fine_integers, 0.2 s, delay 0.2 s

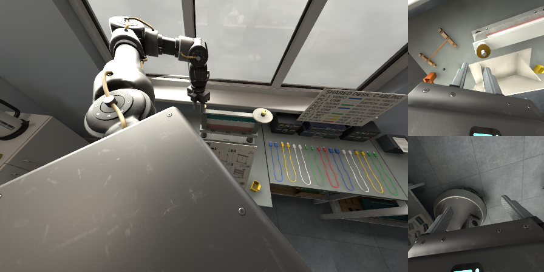R 59 -402 654, 0 0 -100, -71 -71 0, 110. L 377 516 1067, -4 -2 -100, 30 -95 0, 37. Base. Head 55 57. Camera 91 57 1610, 32 45 -83, 82 -58 0
5934,-40199,65364,28991,-12001,-51,11000,37685,51560,106697,30961,4742,-720,3681,0,0,0,9574,9879

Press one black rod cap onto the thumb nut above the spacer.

5927,-40154,65398,28987,-11999,-48,11000,29532,53454,100382,30254,6653,-2462,3681,0,1,-3,9567,9876
